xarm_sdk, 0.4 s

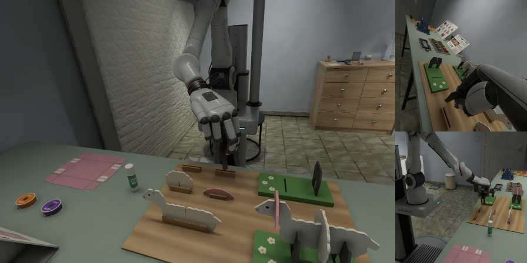R 552 110 123, 10 20 -97, 73 65 21, 0, tips 22 55 176, 33 75 178, 10 75 177, -14 60 79, -31 60 72. Base. Camera 1086 197 442, -85 -29 -43, -29 95 -7
arm.set_servo_cartesian([552.5, 110.5, 123.3, 167.8, -4.7, 132.4])
arm.set_gripper_position(0)
arm.move_thumb(21.8, 55.2, 175.9)
arm.move_index(33.1, 74.6, 178.1)
arm.move_middle(9.7, 74.6, 177.2)
arm.move_ring(-13.9, 60.0, 79.5)
arm.move_little(-31.1, 59.9, 72.2)
base.move(0.0, 0.0, 0.0)

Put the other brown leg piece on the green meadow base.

arm.set_servo_cartesian([559.8, 185.1, 119.7, 159.0, -3.9, 157.6])
arm.move_thumb(24.2, 79.4, 166.7)
arm.move_index(30.4, 61.9, 173.1)
arm.move_middle(8.1, 62.7, 171.2)
arm.move_ring(-14.1, 60.3, 79.1)
arm.move_little(-30.6, 59.9, 72.2)
base.move(-0.2, 0.2, 0.0)
